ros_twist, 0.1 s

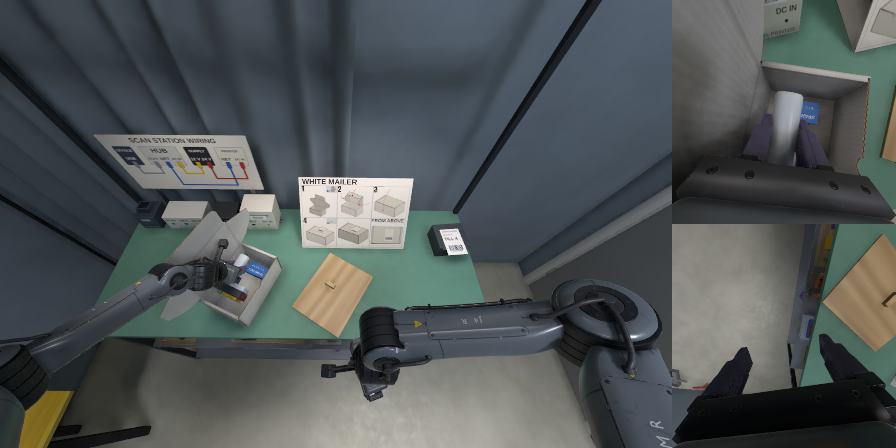R 291 -45 212, 1 4 -100, 89 45 3, 94. L 536 415 115, 51 -1 -86, -22 -97 -12, 35. Base. Camera 230 12 941, 55 9 -83, 17 -99 0

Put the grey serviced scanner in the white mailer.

right_twist: {linear: {x: 0.000, y: 0.000, z: 0.000}, angular: {x: 0.00, y: 0.00, z: 0.00}}
right_gripper: {position: 0.094}
left_twist: {linear: {x: 0.007, y: 0.001, z: -0.153}, angular: {x: 0.00, y: 0.00, z: 0.00}}
left_gripper: {position: 0.000}
cmd_vel: {linear: {x: 0.000, y: 0.000}, angular: {z: 0.00}}
